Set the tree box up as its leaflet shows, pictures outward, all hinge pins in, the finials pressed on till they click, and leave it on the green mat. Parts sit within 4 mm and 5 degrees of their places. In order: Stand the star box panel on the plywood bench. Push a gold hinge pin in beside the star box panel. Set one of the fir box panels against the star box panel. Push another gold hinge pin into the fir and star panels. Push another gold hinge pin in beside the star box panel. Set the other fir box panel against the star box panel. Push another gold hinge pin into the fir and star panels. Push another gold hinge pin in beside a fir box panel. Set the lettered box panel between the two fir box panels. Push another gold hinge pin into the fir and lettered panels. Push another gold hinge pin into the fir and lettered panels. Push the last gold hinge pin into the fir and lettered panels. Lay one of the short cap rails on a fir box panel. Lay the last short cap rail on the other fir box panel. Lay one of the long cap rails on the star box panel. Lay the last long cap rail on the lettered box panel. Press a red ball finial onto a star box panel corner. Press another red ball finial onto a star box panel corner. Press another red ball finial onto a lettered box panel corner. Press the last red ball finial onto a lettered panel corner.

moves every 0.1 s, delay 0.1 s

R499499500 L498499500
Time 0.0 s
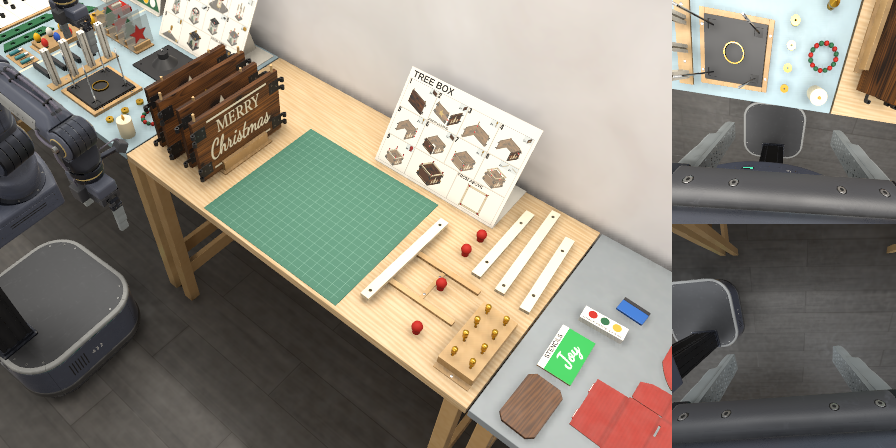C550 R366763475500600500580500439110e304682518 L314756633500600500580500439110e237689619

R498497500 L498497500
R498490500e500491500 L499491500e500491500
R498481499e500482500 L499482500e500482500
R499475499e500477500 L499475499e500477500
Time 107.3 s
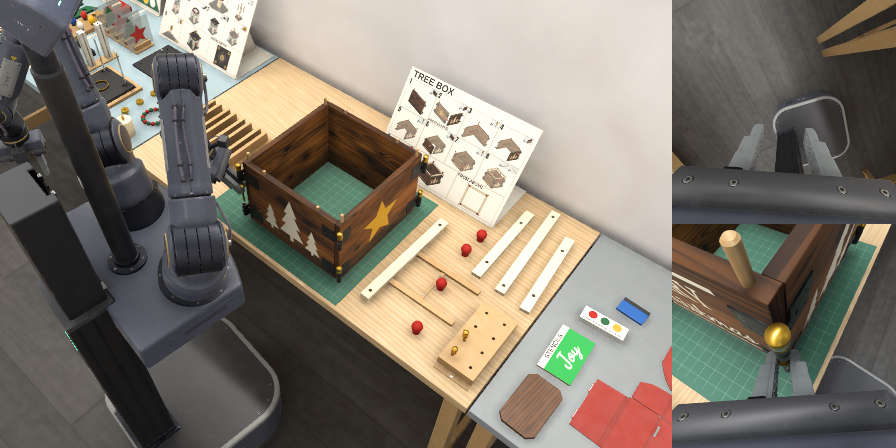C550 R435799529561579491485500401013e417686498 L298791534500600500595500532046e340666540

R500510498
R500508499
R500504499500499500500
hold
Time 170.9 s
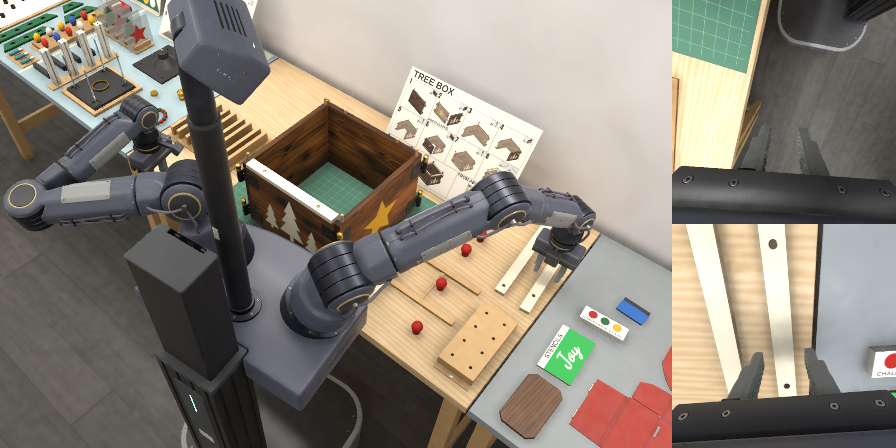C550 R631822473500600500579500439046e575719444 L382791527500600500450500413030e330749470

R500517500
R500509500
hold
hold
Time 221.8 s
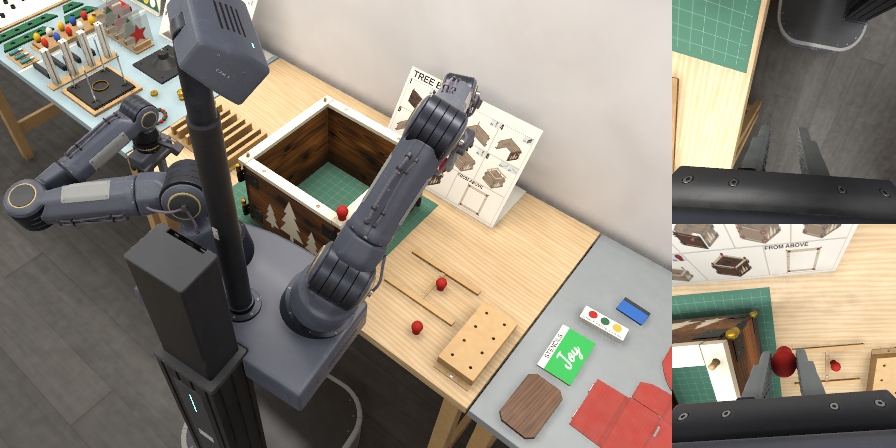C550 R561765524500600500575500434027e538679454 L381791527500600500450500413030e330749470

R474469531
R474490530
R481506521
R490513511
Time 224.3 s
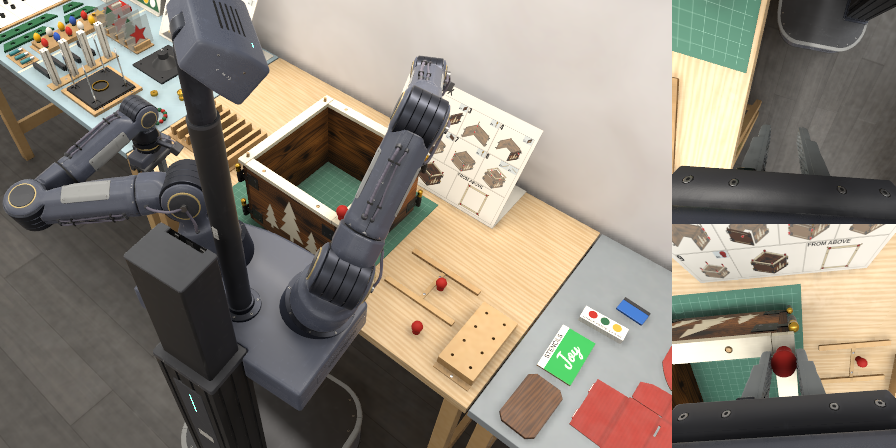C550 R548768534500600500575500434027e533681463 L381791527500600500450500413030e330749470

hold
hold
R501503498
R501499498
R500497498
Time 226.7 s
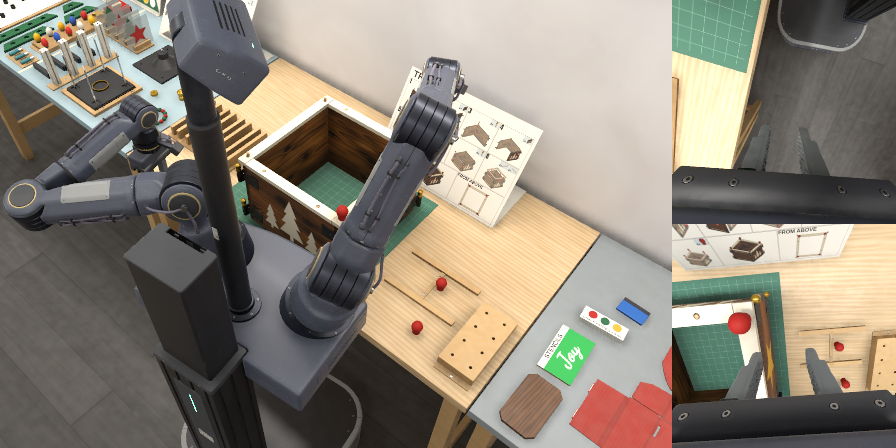C550 R554761513500600500575500434049e534672443 L381791527500600500450500413030e330749470

R511539457
R511539457
R511539458
R510540457
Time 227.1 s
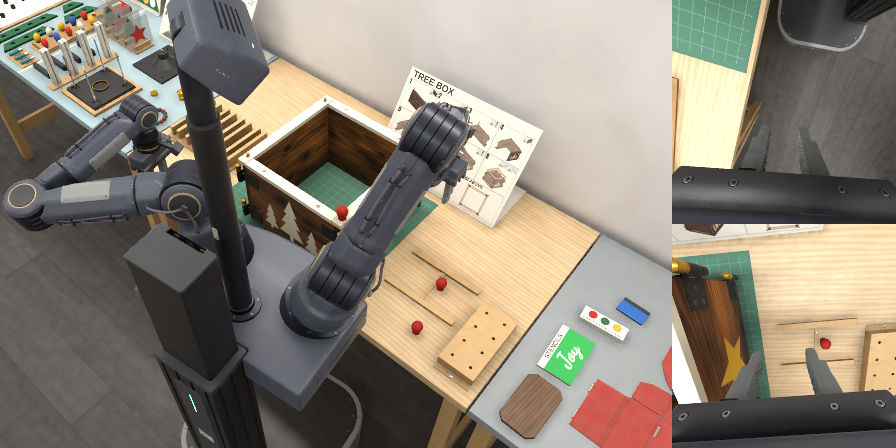C550 R557776498500600500575500434049e536672438 L381791527500600500450500413030e330749470

R511540457
R511539457
R510540458
R508539467
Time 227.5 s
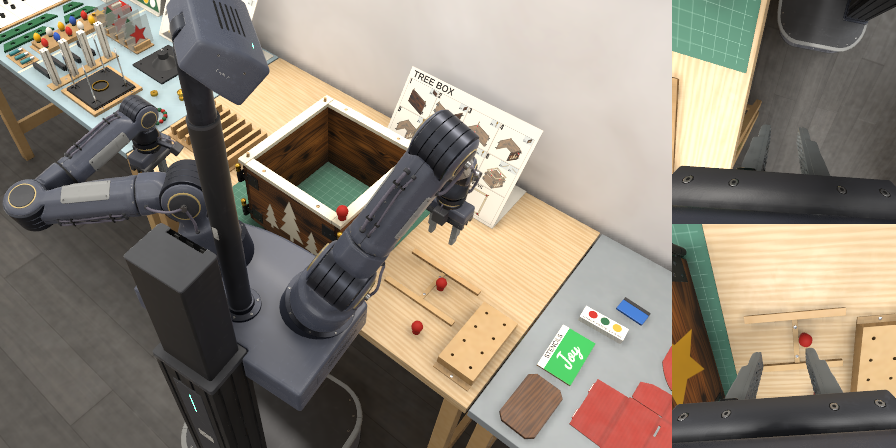C550 R562793479500600500575500434049e541674435 L381791527500600500450500413030e330749470

R506538476
R503531487
R501522495
R500511499
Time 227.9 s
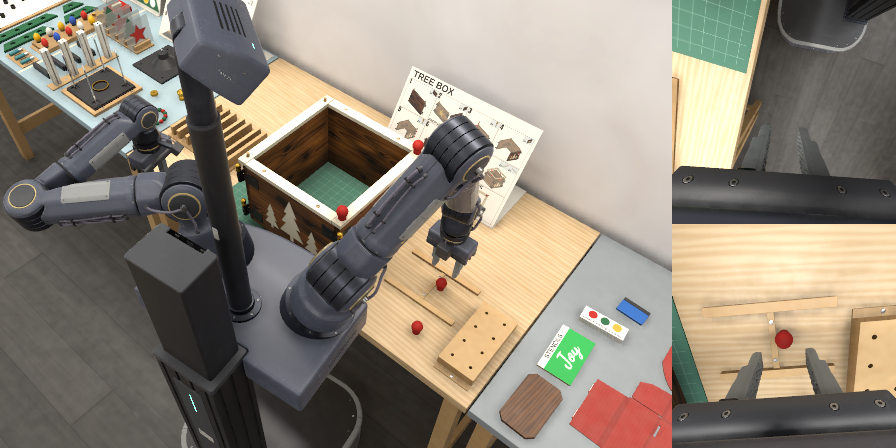C550 R564810469500600500575500434049e549681441 L381791527500600500450500413030e330749470

R500503499
hold
hold
hold
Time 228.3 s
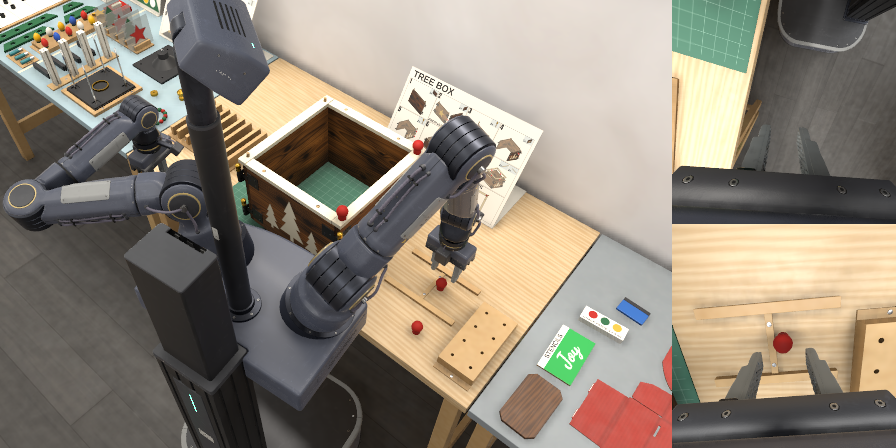C550 R564812469500600500575500434049e549682442 L381791527500600500450500413030e330749470

hold
R500499500
R500500501
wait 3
R500509499
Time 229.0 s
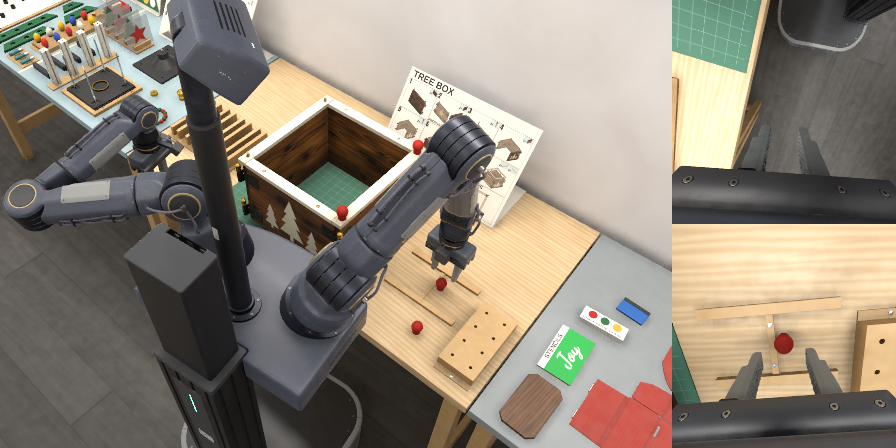C550 R564812469500600500575500434049e549682442 L381791527500600500450500413030e330749470

R499519499
R499524499
R500523499
R500520499
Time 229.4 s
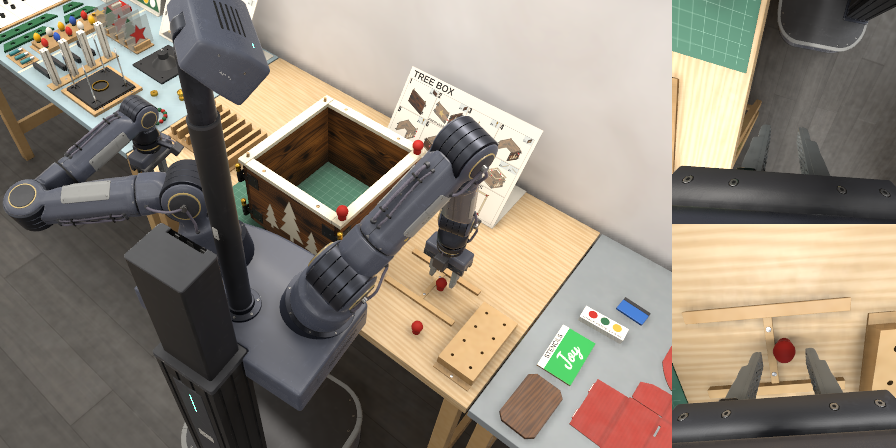C550 R564820469500600500575500434049e552686447 L381791527500600500450500413030e330749470

R500517499
R500510499
hold
hold
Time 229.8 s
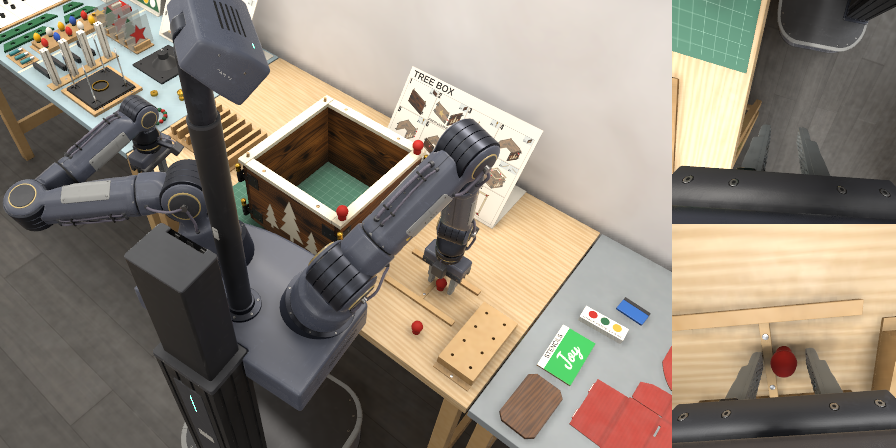C550 R564826469500600500575500434049e555692452 L381791527500600500450500413030e330749470

R500499500500500500460
R500499500500500500460
R500500500500500500460
hold
R500499499500500500463
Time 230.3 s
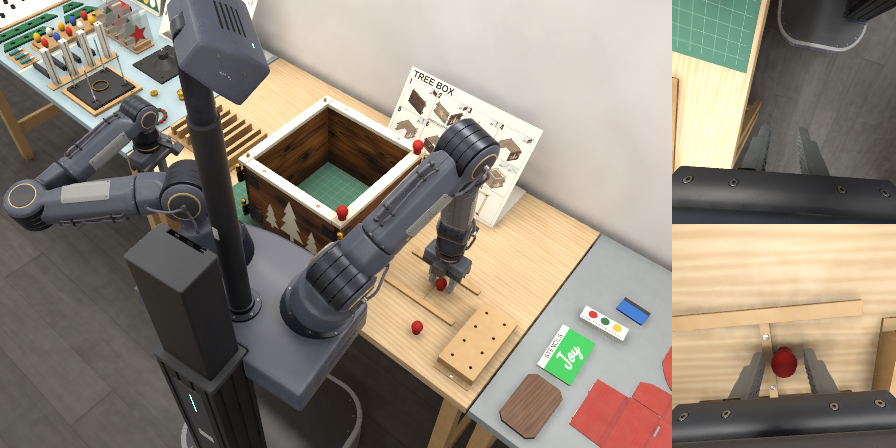C550 R564826469500600500575500434037e555692452 L381791527500600500450500413030e330749470

R500499499
hold
hold
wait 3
R500487499
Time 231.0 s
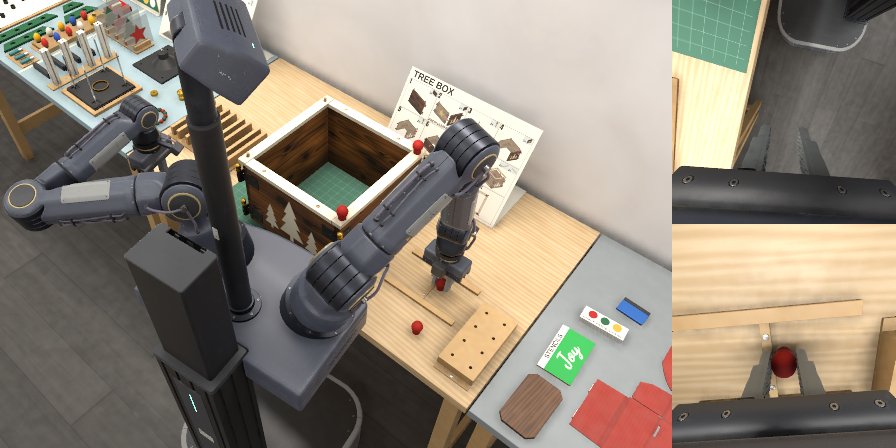C550 R564826469500600499575500434027e555692452 L381791527500600500450500413030e330749470

R499473500
R494462502
R489456504e479470472
R480453509
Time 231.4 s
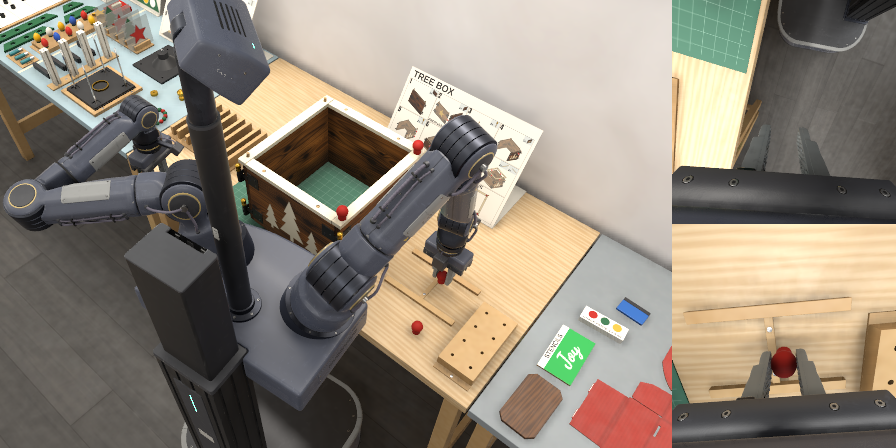C550 R563816470500600500575500434027e550684446 L381791527500600500450500413030e330749470

R473451514
R468449517
R468450516
R467450515
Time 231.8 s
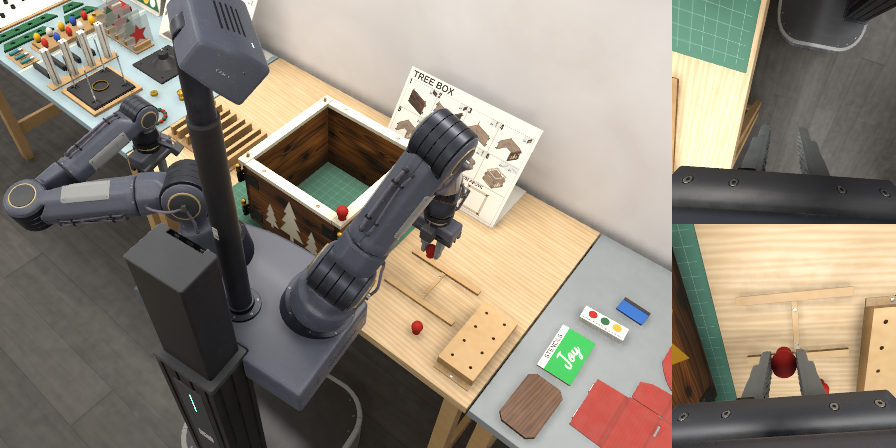C550 R553795475500600500575499434027e538672434 L381791527500600500450500413030e330749470

R467450515
R468450517
R466451518
R462457520
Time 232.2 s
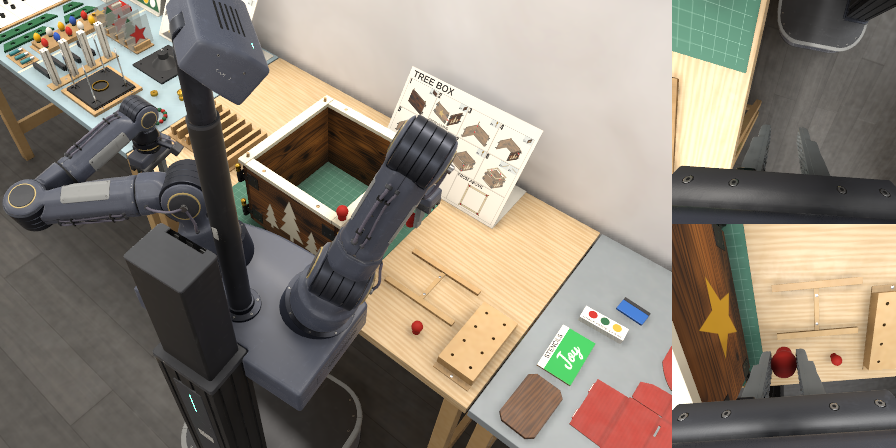C550 R539774482500600500575499434027e528666423 L381791527500600500450500413030e330749470

R457464523
R452474525
R448483526
R445491528
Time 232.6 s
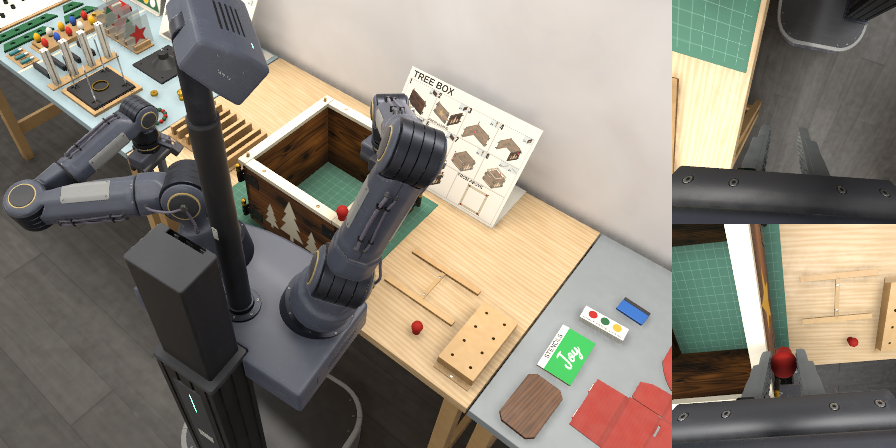C550 R521758492500600499575499434027e524664422 L381791527500600500450500413030e330749470

R445497529
R445500529
R445500528
R445500528
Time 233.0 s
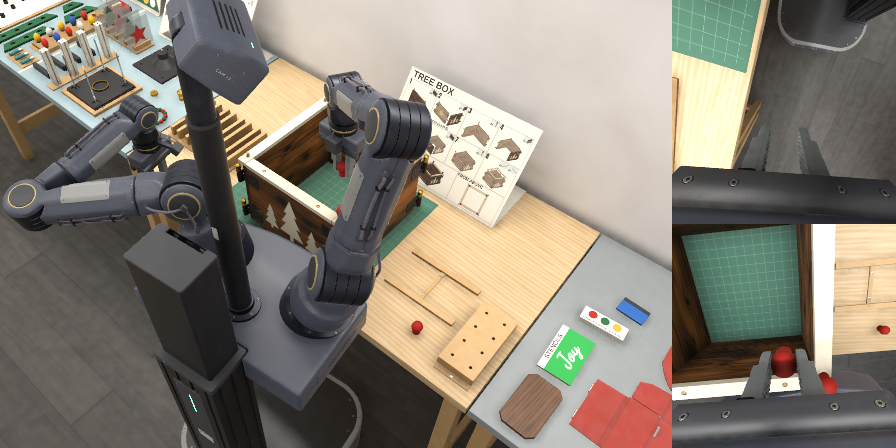C550 R497756505501600499575499434027e519665437 L381791527500600500450500413030e330749470

R446500527
R445500528
R445500528
R446499527
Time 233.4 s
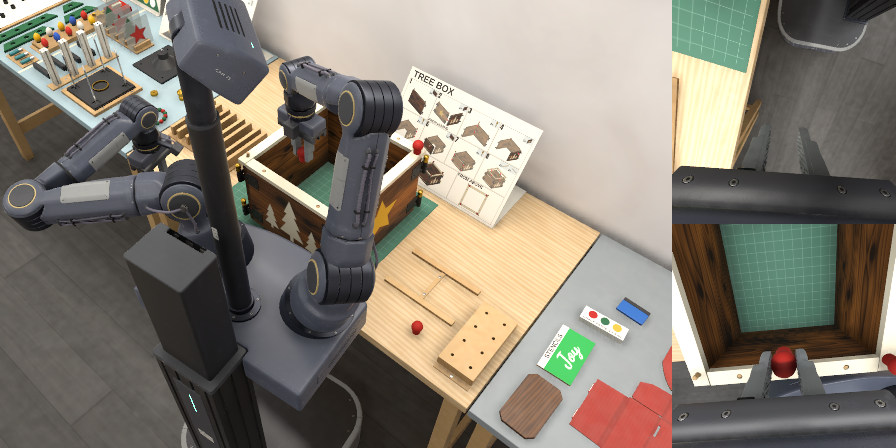C550 R474756517500600499575499434027e508668454 L381791527500600500450500413030e330749470

R446499527
R450501525
R456505522
R473510514
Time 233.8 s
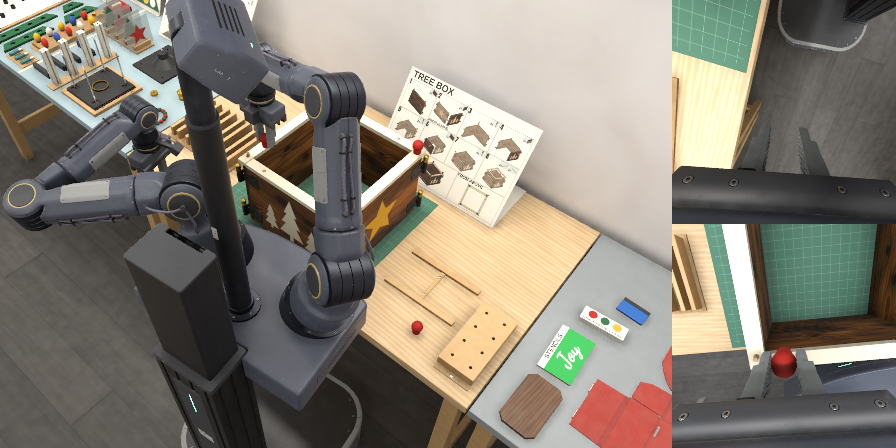C550 R448756530501600499575499434027e490677470 L381791527500600500450500413030e330749470

R487514506
R498510501
hold
R501500499
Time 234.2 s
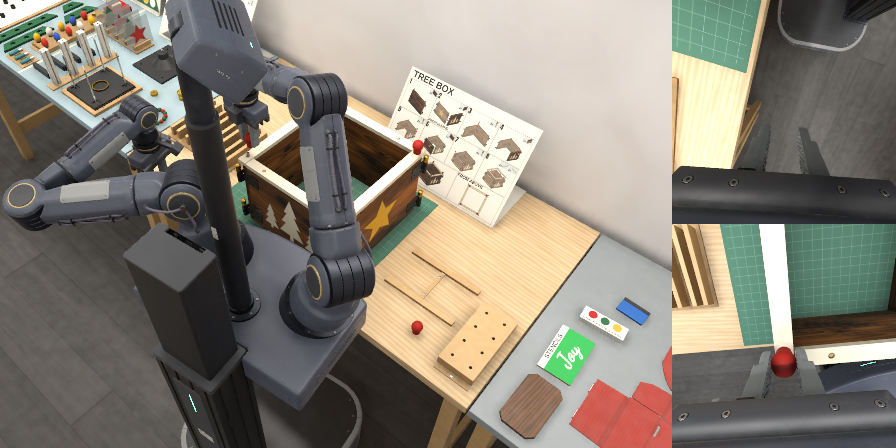C550 R443761533500600499575499434027e487680473 L381791527500600500450500413030e330749470

hold
hold
hold
R501499498
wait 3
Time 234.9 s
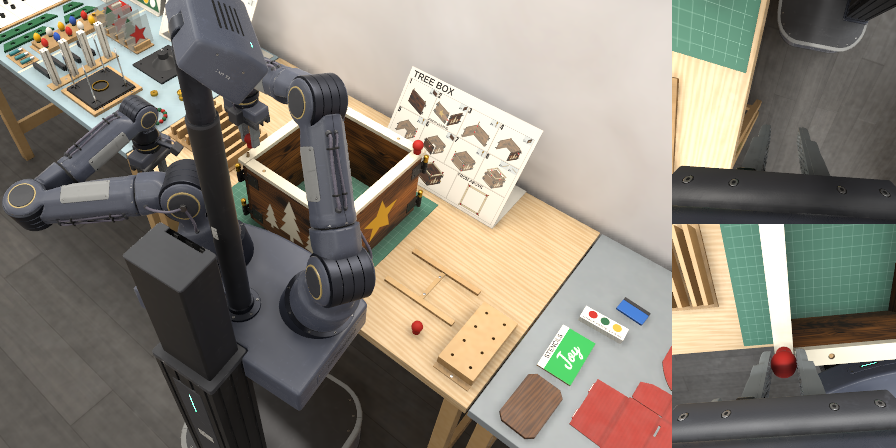C550 R443761533500600500575500434027e487680473 L381791527500600500450500413030e330749470

R497502494
R493506490
R494508491
R498508496
R501507499
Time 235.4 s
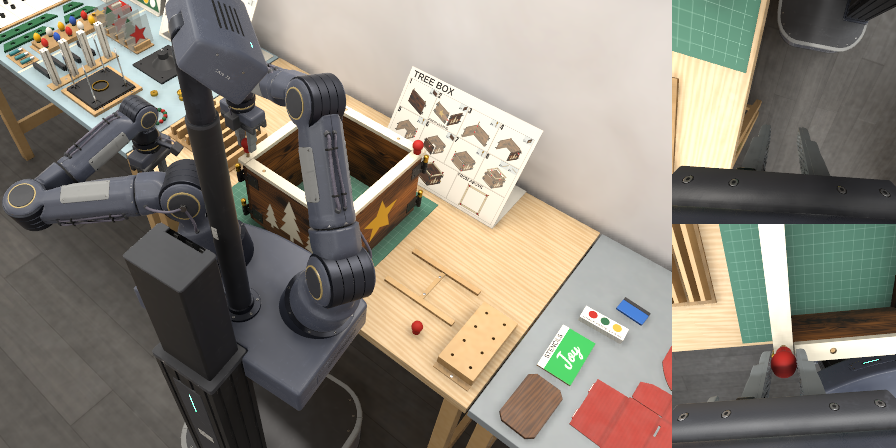C550 R441764531500600500575500434027e486679472 L381791527500600500450500413030e330749470

R501506500
R501507499
R501508499
R501509499
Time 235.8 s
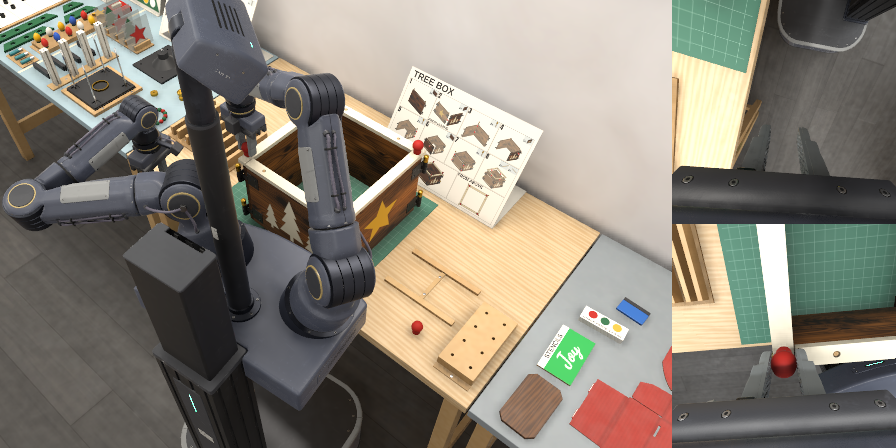C550 R441766531500600500575500434027e486680473 L381791527500600500450500413030e330749470

R501509499
R501509498
hold
hold
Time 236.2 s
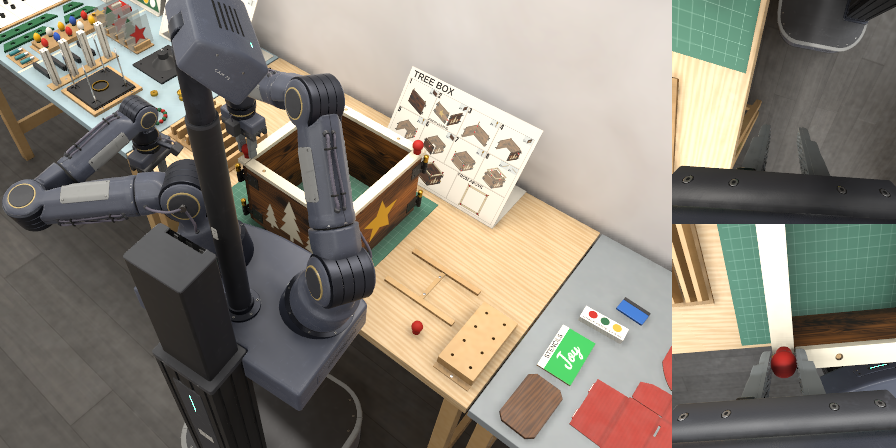C550 R441768531500600500575500434027e486680473 L381791527500600500450500413030e330749470

R501503498
R501498498
hold
R501497498
hold
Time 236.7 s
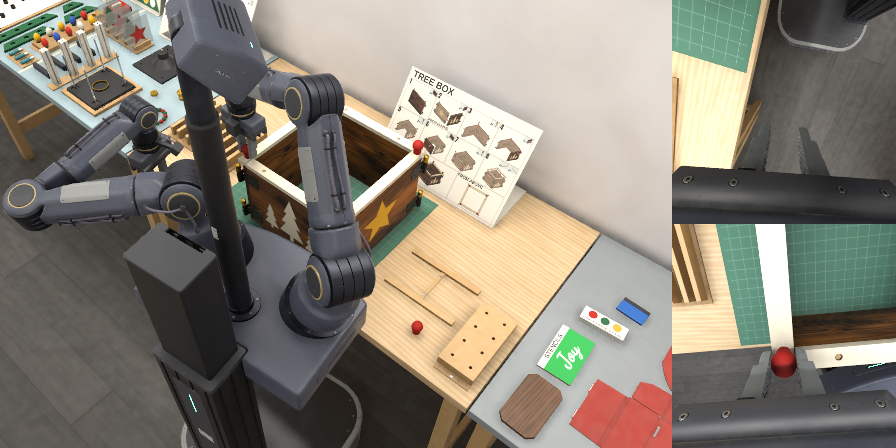C550 R441768531500600500575500434027e486680473 L381791527500600500450500413030e330749470

hold
R501497498500500500522
hold
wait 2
R500499499
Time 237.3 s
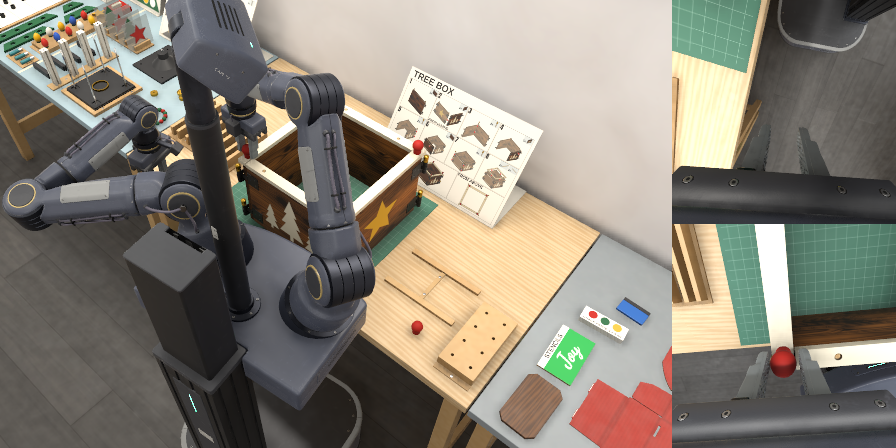C550 R441767531500600500575500434041e486680473 L381791527500600500450500413030e330749470

hold
R500493499 L506495501
R500480499 L516487504
R506470497 L529478509500501500505
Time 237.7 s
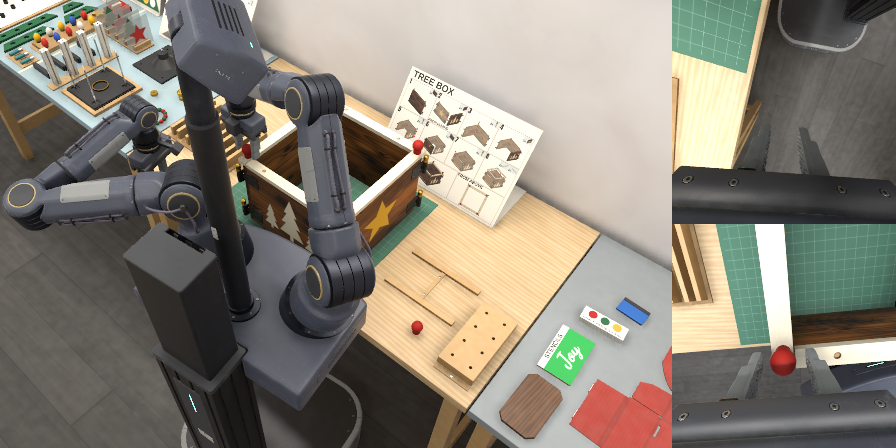C550 R441765531500600500575500434049e486679472 L383790528500600500450500413030e330747474

R516467495 L540469513500502500500
R532475490500502500500e525485484 L547464515500502500508e510451559
R548487485500503500500 L550462516500502500500e519440556
R559497482500503500500 L551461516500502500500e526446554
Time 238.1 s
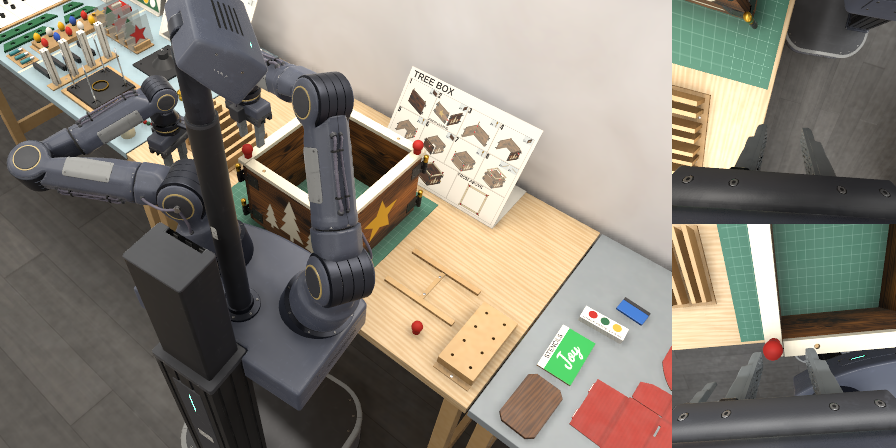C550 R447754529500600500574500433049e492675467 L397779532500600500449500414038e332734492

R562500481500503500500 L551461516
R561500481500503500500 L551461517500502499506
R560499481500503500500 L550461516
R559499480500504499500 L549462514500502499503
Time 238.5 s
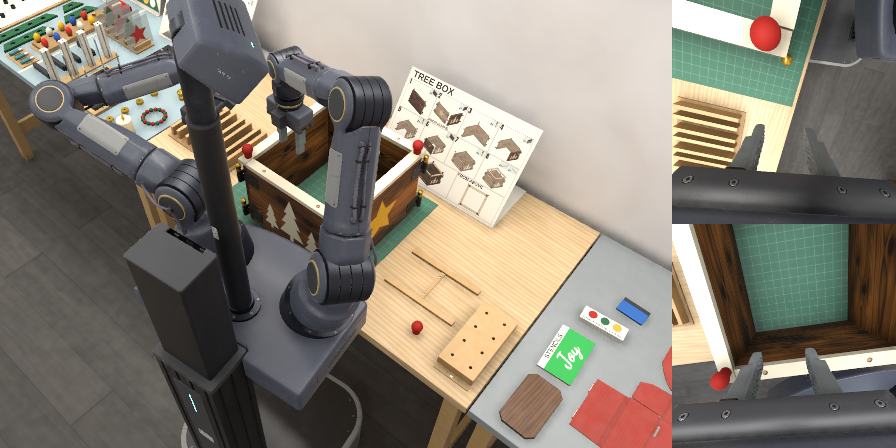C550 R473754521499600500571501430049e507669455 L419762540500600500446500416044e346712514

R559499478500504499500 L550464512
R556499473500503500500 L553468507501502500500
R554499466500503500500 L557472499501502500500e551472524
R547499459500503499500 L559480489501502499500e551479522
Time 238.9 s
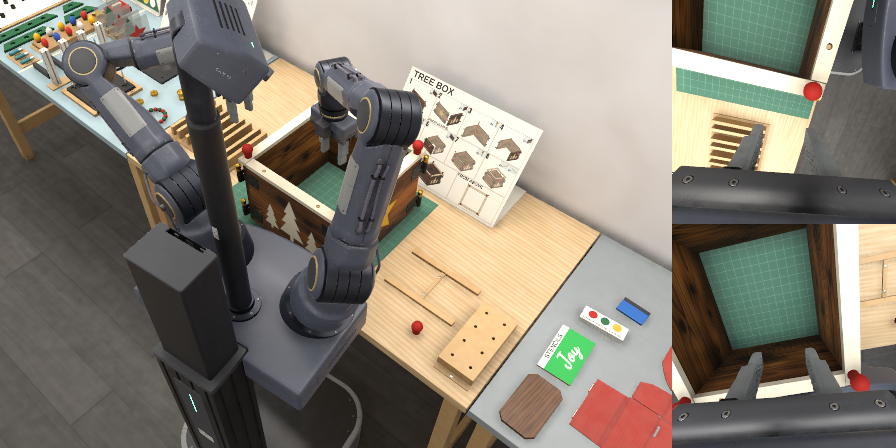C550 R498754511499600500567501426049e518665441 L441747545500600499444499417047e366697526

R540500453499504499500 L559488480500502499500e552485521
R535500447499504500500 L559494474500502499500e554490520
R532499444500503500500 L559497470500503499500e556495520
R529499443500503500500 L558499468e559500519
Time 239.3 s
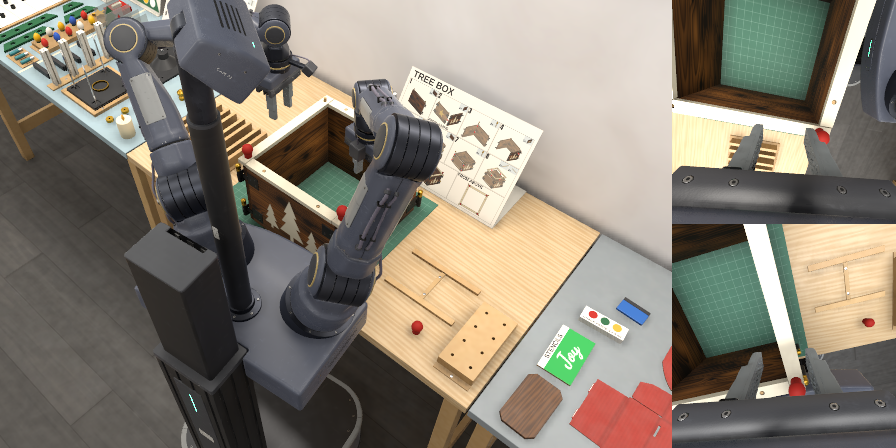C550 R516754492500600500563500423049e523664420 L466741538500600499442499418047e388689535

R528499443499503499500 L557500468501502500500e562502515
R528499444499503499500 L556500469500502500500e563504510
R529499443499504500500 L558500468500502499500e565506505
R528500443499504500500 L557500467500502499500e564507499
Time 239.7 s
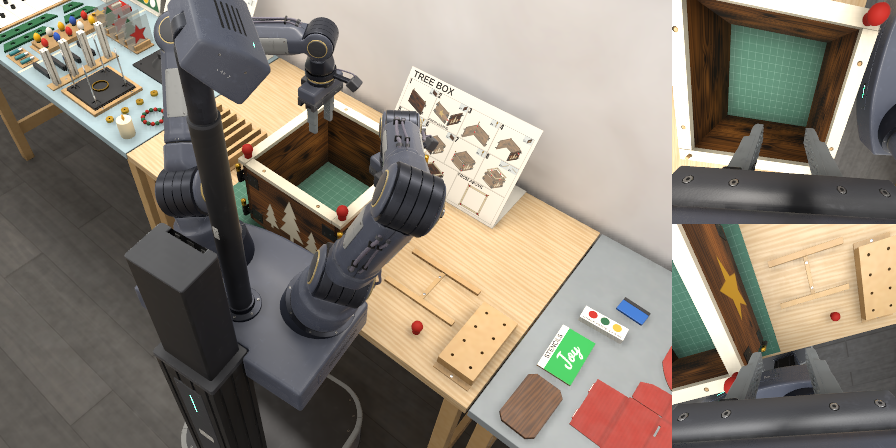C550 R529754465500600500559500419049e518668389 L494741523499600500440499420047e422690541

R527500444499503500500 L556500468500503499500e563508492
R527500443500503499500 L554504467e561509487
R525501441500503499500 L552509463500502499500e559511483
R519505441499503499500 L545517459500502499500e553513481
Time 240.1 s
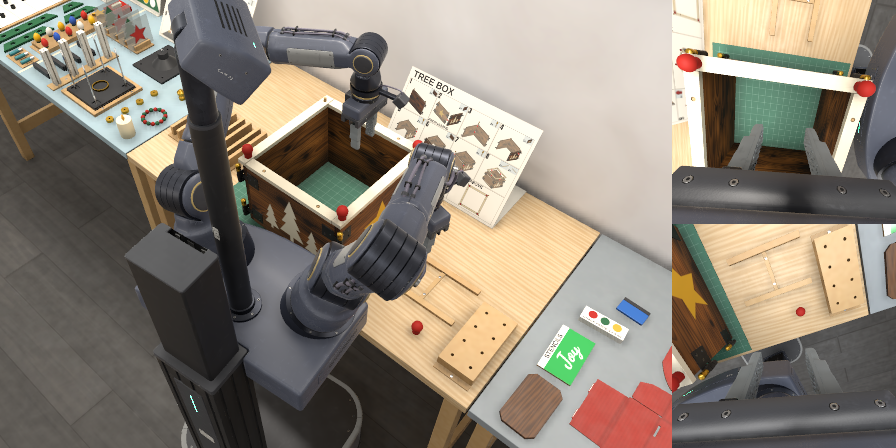C550 R540754444500600501556501417049e510675374 L515741511499600500438499422047e442693537

R512511440499504500500 L537526456500503499500e546515481
R503517440499504500500 L528534454500503499500e540516482
R493522442499504499500 L518539453500502499500e533515484
R486525444499504499500 L513542453500502499500e530516484
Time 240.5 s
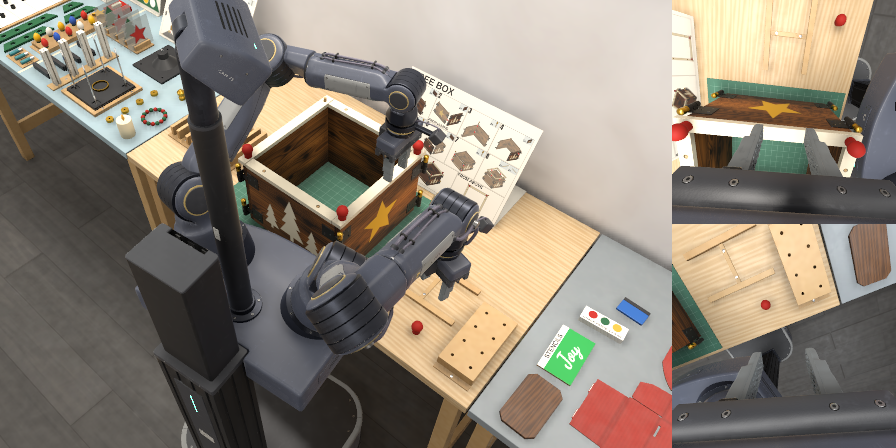C550 R544760415499600501551501414049e490689356 L532754490499600500435500424047e466700527

R483527446499503499500 L511543454500502499500e530517482
R482528447499503500500 L511543454500502499500e531519479
R481528446499504500500 L511543453
R481529446498504500500 L511543453499502500500
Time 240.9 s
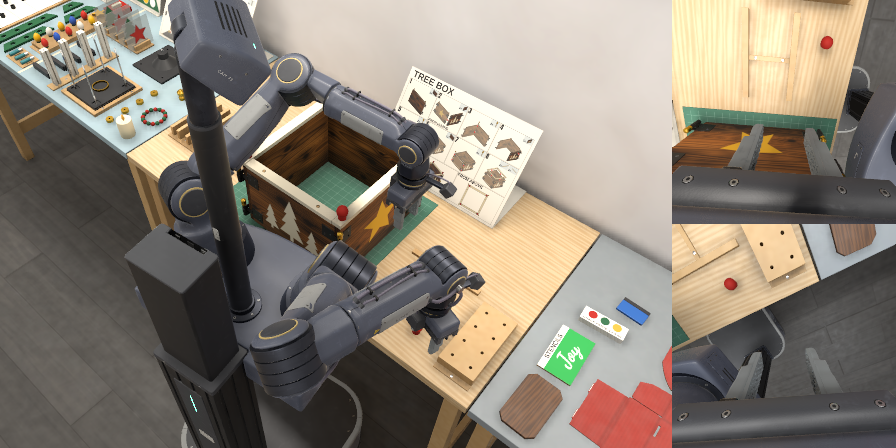C550 R538771396500600501547501412049e474701352 L537770473500600501433500426047e475706521

R481528447498503500500 L511542455499502500500
R482528448499503500500e463510516 L511543454500502499500e528526467
R483526451499503500500e473492521 L512544454500502499500
R485520459498503500500e483493515 L511544458
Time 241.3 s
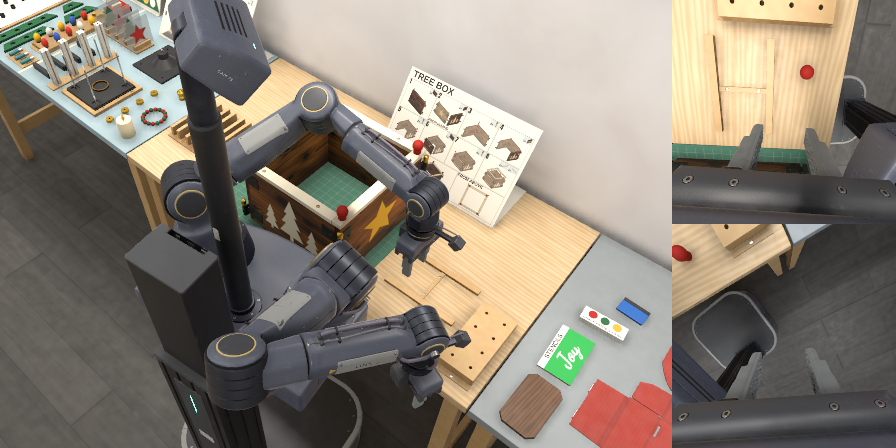C550 R530783374500600501543501410049e455711355 L542789453500600500431500427047e488715507

R489514470e491496508 L509544466499501500500
R493508481e497495505 L505540477500501499500
R497503492499501500500e501496502 L502530490500501499500
Re501497500 L500518498
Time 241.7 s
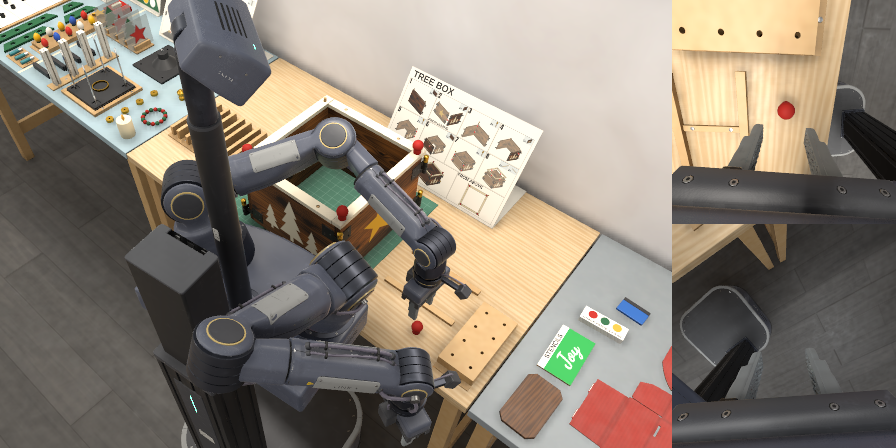C550 R525790361500600501541501409049e450709360 L545807438499600500430500429047e495727494

L500508500
hold
L499499500
hold
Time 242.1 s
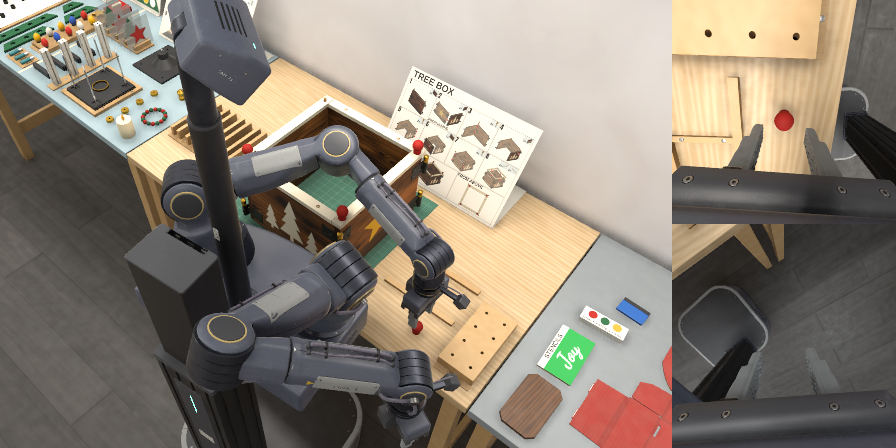C550 R525791360500600500540500408049e450708360 L546812437500600500430500429047e496730493

L499499501
hold
R499499502 L499499502
hold
hold
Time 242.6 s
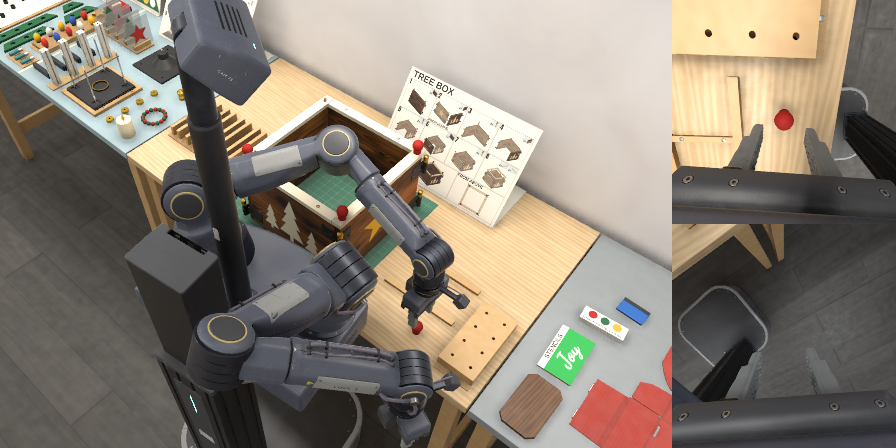C550 R525790361500600500540500408049e450708360 L545812437500600500430500429047e496730493

hold
L499509501
L498519501
L498524501
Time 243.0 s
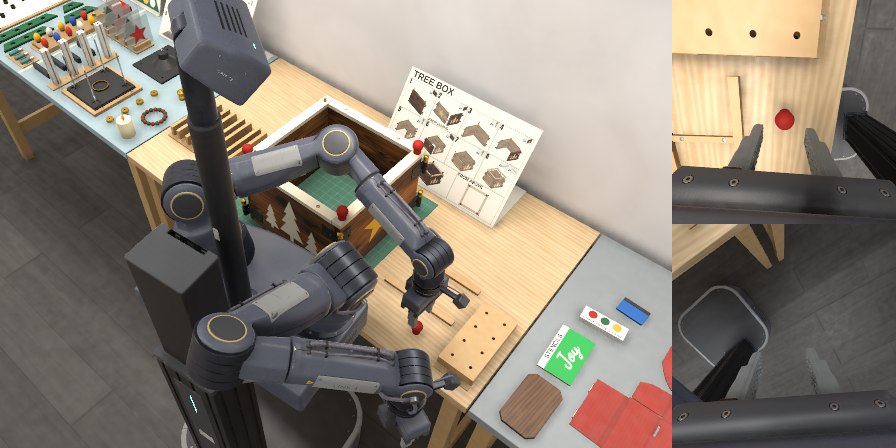C550 R525790361500600500540500408049e450708360 L545813437500600500430500429047e496730493

L499523500
L499521500
L499517500
L499510501
